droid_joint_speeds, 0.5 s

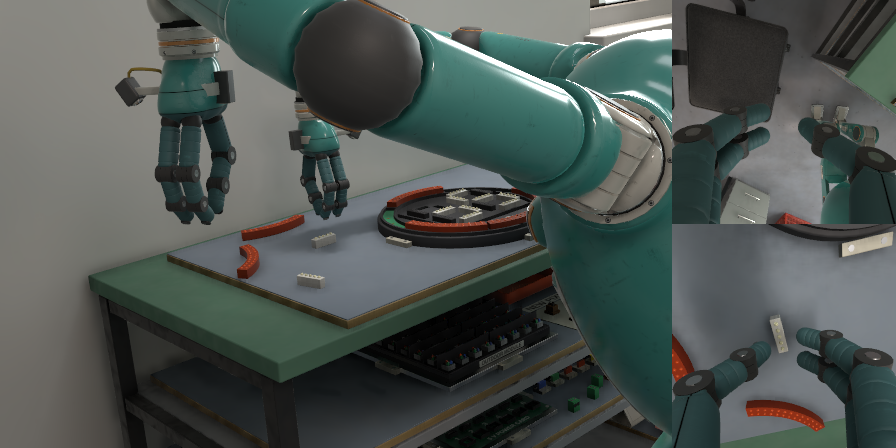R joints 111 68 -70 93 100 -93 -90, 550 -210 79, -4 5 -100, -77 63 6, 21, tips 0 -20 145, 12 19 146, -12 19 147. L joints 150 95 -95 105 -66 106 -49, 450 345 239, 1 5 -100, 0 -100 -5, 24, tips 0 21 145, 12 -20 146, -12 -20 146. Torso joints 354. Base. Camera -9 1137 463, 36 -89 -27, -93 -35 -9

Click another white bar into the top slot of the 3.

[-0.01, -0.04, -0.08, -0.05, -0.03, 0.06, -0.27, 0.83, 0.000, 0.000, 0.000, 0.000, 0.000, 0.000, 0.000, 0.000, 0.000, 0.00, 0.00, 0.00, 0.00, 0.00, 0.00, 0.00, 0.81, 0.000, 0.000, 0.000, 0.000, 0.000, 0.000, 0.000, 0.000, 0.000, 0.001, 0.000, 0.000, 0.000]
